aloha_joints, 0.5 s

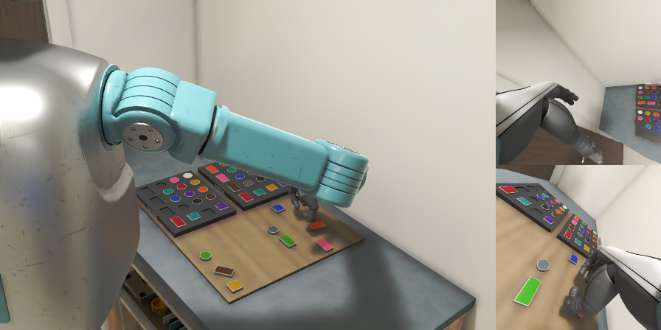R joints 24 67 -44 72 108 -35 -53, 438 -478 45, 1 2 -100, 88 48 2, 15, tips 17 26 107, 18 68 108, 7 44 74. L joints 117 1 -59 70 66 -113 61, 472 -8 598, 0 0 -100, -100 0 0, 96, tips 15 12 123, 21 -106 124, 4 -106 125. Torso joints 437. Base. Camera -668 -440 830, 86 7 -51, 10 -99 3
[2.038, 0.018, -1.033, 1.223, 1.148, -1.971, 1.057, 1.00, 0.015, 0.012, 0.123, 0.021, -0.106, 0.124, 0.004, -0.106, 0.125, 0.413, 1.162, -0.764, 1.249, 1.881, -0.617, -0.929, 0.16, 0.017, 0.026, 0.107, 0.018, 0.068, 0.108, 0.007, 0.044, 0.074, 0.437, 0.000, 0.000, 0.000]

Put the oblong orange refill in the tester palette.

[2.041, 0.016, -1.033, 1.219, 1.148, -1.972, 1.055, 1.00, 0.015, 0.012, 0.123, 0.021, -0.106, 0.124, 0.004, -0.106, 0.125, 0.468, 1.094, -0.773, 1.029, 1.962, -0.675, -1.087, 0.16, 0.017, 0.026, 0.107, 0.018, 0.068, 0.108, 0.007, 0.044, 0.074, 0.436, 0.000, 0.000, 0.000]
